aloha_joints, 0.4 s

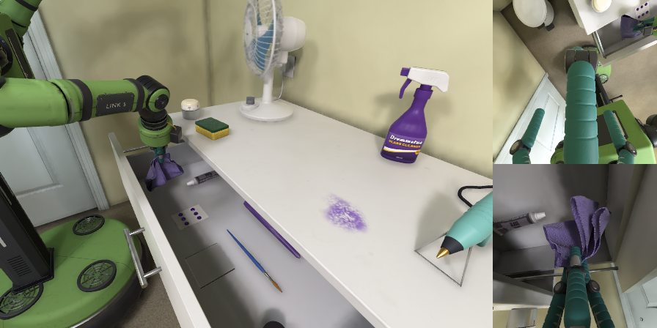R joints 35 86 -47 115 102 -67 93, 383 -316 158, 7 40 -91, -94 -28 -20, 6. L joints 138 -10 -109 33 139 -116 47, 452 -30 561, 0 0 -100, 0 -100 0, 102. Torso joints 595. Camera 240 -963 515, 49 70 -52, 83 -56 3
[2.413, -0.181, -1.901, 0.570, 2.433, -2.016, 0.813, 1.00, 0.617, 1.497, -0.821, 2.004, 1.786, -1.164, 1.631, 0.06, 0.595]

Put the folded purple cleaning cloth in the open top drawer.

[2.412, -0.182, -1.901, 0.566, 2.432, -2.017, 0.812, 1.00, 0.596, 1.474, -0.838, 1.991, 1.753, -1.133, 1.630, 0.05, 0.595]
